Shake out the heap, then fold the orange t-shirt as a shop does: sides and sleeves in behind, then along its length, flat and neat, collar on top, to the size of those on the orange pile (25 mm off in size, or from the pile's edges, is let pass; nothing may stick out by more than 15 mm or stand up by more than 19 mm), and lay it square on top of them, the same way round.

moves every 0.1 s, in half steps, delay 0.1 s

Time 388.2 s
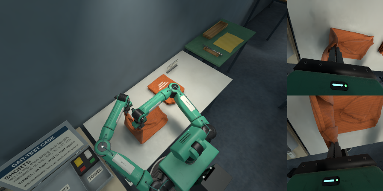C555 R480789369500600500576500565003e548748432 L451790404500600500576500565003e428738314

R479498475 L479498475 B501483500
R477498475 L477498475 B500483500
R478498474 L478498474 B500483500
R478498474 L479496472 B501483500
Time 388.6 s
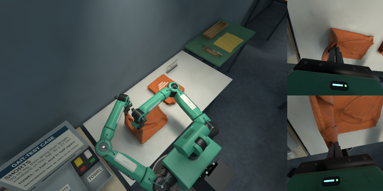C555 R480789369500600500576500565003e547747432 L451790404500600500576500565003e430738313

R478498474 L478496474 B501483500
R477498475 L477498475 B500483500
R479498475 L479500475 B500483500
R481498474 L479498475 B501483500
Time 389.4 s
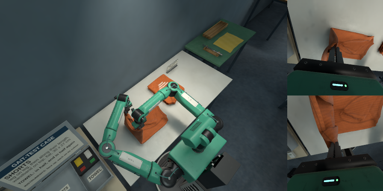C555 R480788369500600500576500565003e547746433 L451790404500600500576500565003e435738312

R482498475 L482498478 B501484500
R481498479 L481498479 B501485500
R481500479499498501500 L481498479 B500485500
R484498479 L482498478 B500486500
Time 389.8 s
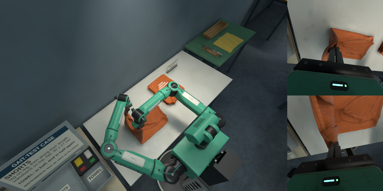C555 R480789369500600500576500565003e548746433 L451790404500600500576500565003e438739312

R487496479 L484496479500498500500 B501486500
R485498481 L485496481 B501486500
R484500482 L484498482 B500487500
R485498484 L485498484 B500488500
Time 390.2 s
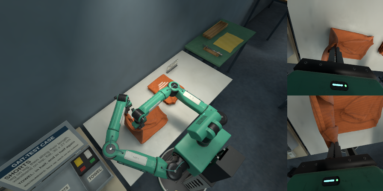C555 R480789369500600500575500566003e548746432 L451790404500600500575500566003e441740312

R487496482 L487498482 B500488500
R488498483 L488498483 B500488500
R488498486 L490498485 B501489499
R488498486 L488498486 B501490500
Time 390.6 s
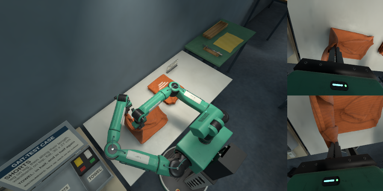C555 R481789369500600500575500566003e549746432 L451790403500600500575500566003e444740312

R490498488 L490498488 B500491500
R491498486 L491498486 B500492500
R492496488 L492496488 B500492500
R493498490 L493496490 B500493500
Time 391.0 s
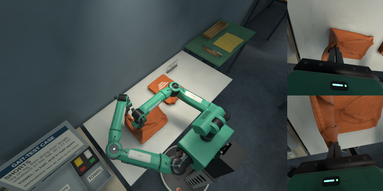C555 R480789369500600500575500566003e550745431 L451790403500600500576500566003e446741311

R494498492 L494498492 B500494500
R496498493 L494498492 B501494500
R497498492 L496498493 B500495500
R498498496 L498498496 B500496500
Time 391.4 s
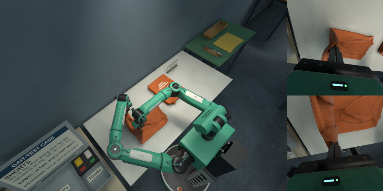C555 R480789369500600500575500566003e550745431 L451790404500600500575499566003e447741311

R500498494 L500496494 B500497500
L500496494 B500498500
R501498499 L500498497 B500498500
R501498499
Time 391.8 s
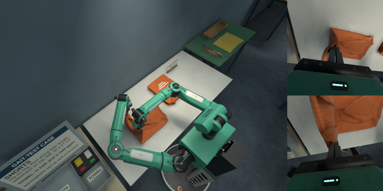C555 R481789369500600500575501566003e551745431 L451790404500600500576500566003e448741311

hold
hold
hold
hold
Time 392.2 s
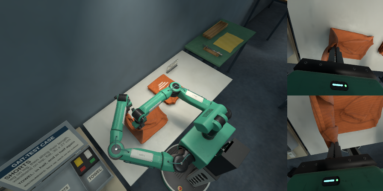C555 R481789369500600500575501566003e551745431 L451790404500600500575500566003e448741312

hold
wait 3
R506500503 L506498503
R507500504 L507500504
R512502508499500501500 L512504508499500501500
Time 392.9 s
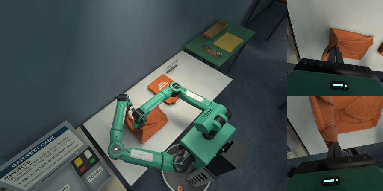C555 R481789370500600500575501566003e551745431 L451790404500600500575500566003e448741312

R517506511 L517506511497500503500
R522510515497500503500 L522508515
R525512518497500503500 L525510518497500503500
R528514520497500503500 L528514520497500503500
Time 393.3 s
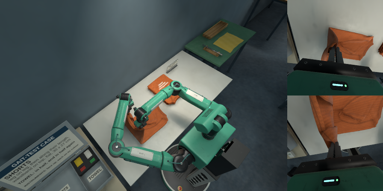C555 R485791373498600498575503566003e554747437 L455793407498600498575502566003e449741316

R531516523497500503500 L531518523496500504500
R533520526497500503500 L533520526496500504500
R535524527494500503500 L534522529496502504500
R535528527494500503500 L535526530496500504500
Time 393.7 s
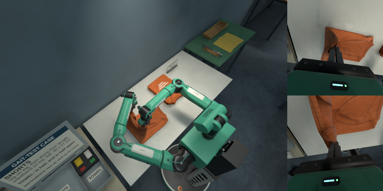C555 R491796378495600495575507565003e560751446 L461798413495600495576507565003e450742324

R535530530496500504500 L538530530496500507500
R536534528495500506500 L538534530496500507500
R539536528495500506500 L538536530495500506500
R538540530495500506500 L538540530495500506500
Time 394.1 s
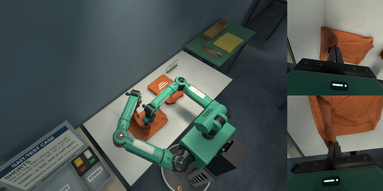C555 R499804385491599492575512565003e569757456 L469806420491599491575513565003e454744335

R539542531495500506500 L538540530496500507500
R539542531493500507500 L539542531495500506500
R541542533493500507500 L541542533493500507500
R539542531493500507500 L539540531493500510500
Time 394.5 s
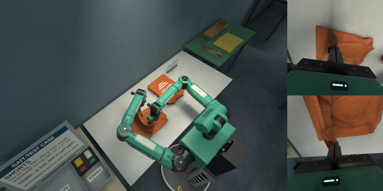C555 R507814392486598487574519564003e580765465 L477815427486598487574519564003e459748347

R539542531493500507500 L538540530495500509500e535512560
R539542531492500509500 L538542530493500507500e537516560
R538540530492500509500 L539540531493500507500
R536540528493500507500 L538540530493500507500
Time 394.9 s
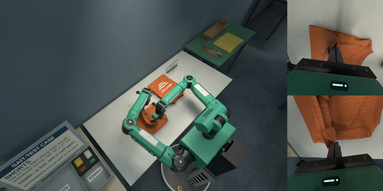C555 R515823400480596481573528563003e595773473 L485825434480596481573527563003e467751359

R535538527493500507500 L535538527495500509500
R533536526493500507500 L533534526495500509500
R533536526493500507500 L533534526493500507500
R532532524493500507500 L531530526493500507500
